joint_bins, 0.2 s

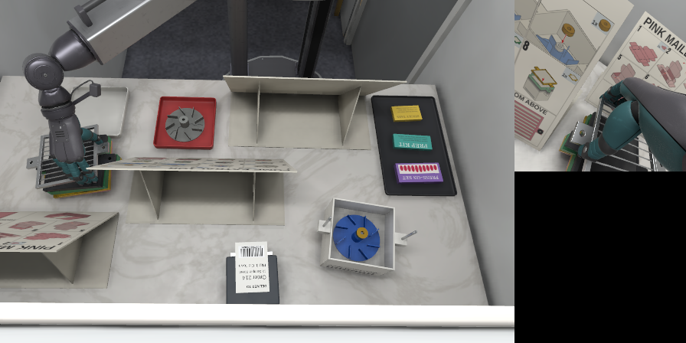R joints 48 87 280 32 -69 -51, 660 -527 123, -2 14 -99, 100 -2 -3, 85, tips 16 -2 124, 20 96 121, 4 98 123, -12 102 119, -28 94 102. Torso joints 704. Base. Camera 1035 -163 902, -40 4 -92, 4 100 3

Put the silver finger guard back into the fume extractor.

128 140 124 125 119 136 190 128 128 128 128 128 128 128 128 128 128 128 128 128 128 128 128 128 128 128
